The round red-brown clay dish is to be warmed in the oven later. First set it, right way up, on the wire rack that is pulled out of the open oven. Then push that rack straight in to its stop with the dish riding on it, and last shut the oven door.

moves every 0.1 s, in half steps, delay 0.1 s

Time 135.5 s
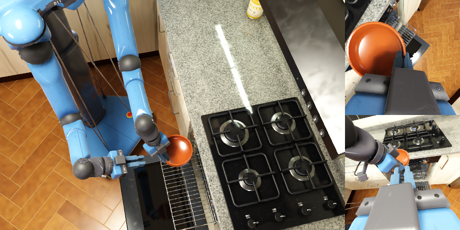C564 R477806350588540526529500404014e396817400 L498832359534589469424507436006e458793453

R498516502e500518500 L500512502e500516500
R500522502e500524500 L500520502e500524500
R500526500e502528498 L500526502e500528500
R500532500e500534498 L500532500e500534500
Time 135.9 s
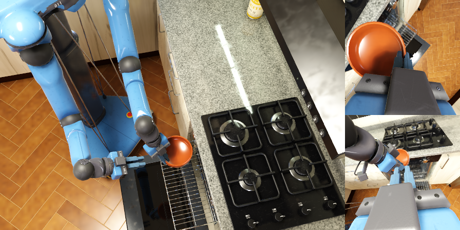C564 R477809350588540526529500404014e396821400 L498836359534589469424507436006e458796453

R500538500e500540500 L498538500e500538500
R500546500e500542502 L498544500e498542500
R498550500e499542504 L498548502e498542500
R498546502e498540502 L500544502e500540500
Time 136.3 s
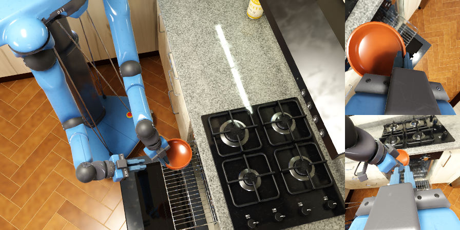C564 R477818349588540526529500404014e396829400 L498845359534589469424507436006e458805453

R500540502e500540500 L500538502e500540500
R500540502e500540500 L500538500e500540498
R498540500e500540500 L500538500e500540498
R498540500e500540500 L500536500e500540500
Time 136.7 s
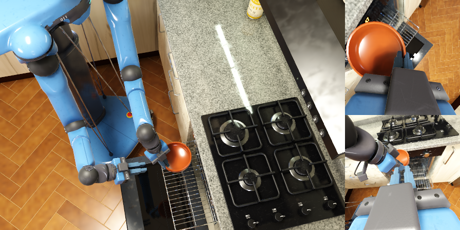C564 R477829350588540526529500404014e395840401 L498856359534589469424507436006e458816454

R500536500e502540498 L498534502e500540500
R500536502e502540498 L498536502e500540500
R500540502e500540500 L500540502e500540500
R498540500e500540500 L500540500e500540500
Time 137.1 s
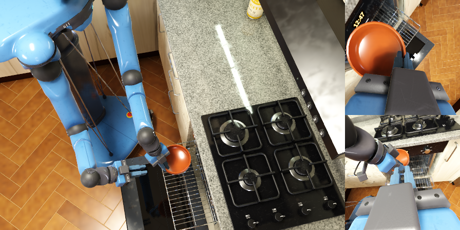C564 R477837350588540526529500404014e396847400 L498863359534589469424507436006e458823454

R498538500e500540498 L500536500e500540498
R500540500e500542500 L498538500e500540498
R500540500e500540500 L498538502e500540500
R500538502e500540500 L500538502e500540500
